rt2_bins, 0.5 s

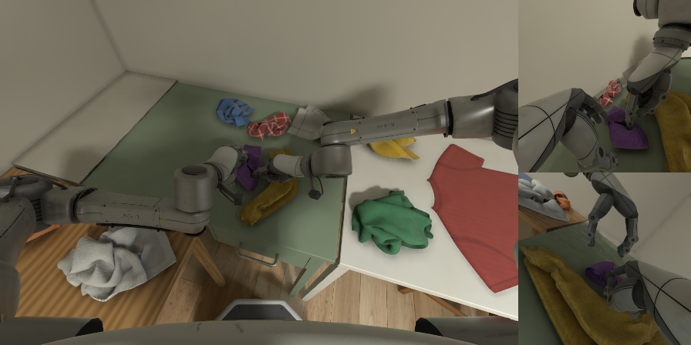R 537 -46 782, 11 22 -97, 45 86 24, 0, tips 27 86 102, 31 119 132, 5 43 70, -11 41 64. L 529 65 853, 31 -9 -95, -91 27 -32, 62, tips 12 -12 134, 25 -90 135, 6 -90 135, -12 -91 132. Base. Head 0 53. Camera 129 -1 1389, 59 0 -80, 0 -100 0

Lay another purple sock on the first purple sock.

0 130 125 131 128 128 128 255 128 128 128 128 128 128 128 128 128 128 128 128 136 121 117 123 110 84 102 128 128 128 128 128 128 128 128 128 128 128 128 128 128 128 128 128
